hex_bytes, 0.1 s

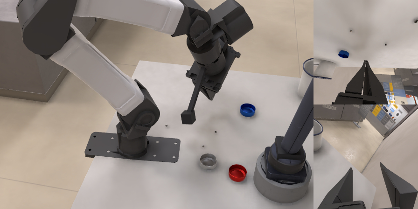R 573 493 712, -2 38 93, 65 -70 30, 75. L 110 561 694, 29 83 48, -83 -3 56, 3. Camera 611, -1 64 77, 100 2 0

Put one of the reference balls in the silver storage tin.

8008008008008008000008597A679486C8358C5FFF
